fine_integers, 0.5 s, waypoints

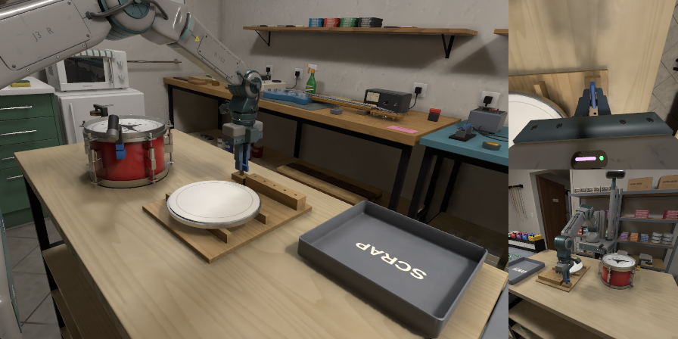R 710 161 60, 0 -1 -100, 99 11 0, 12. Base. Camera 198 -491 381, 60 70 -37, 77 -63 6
70967,16062,5986,20879,23417,-81,1232,0,0,0

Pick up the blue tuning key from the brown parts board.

70679,16268,8276,20623,23643,-84,0,1,0,2
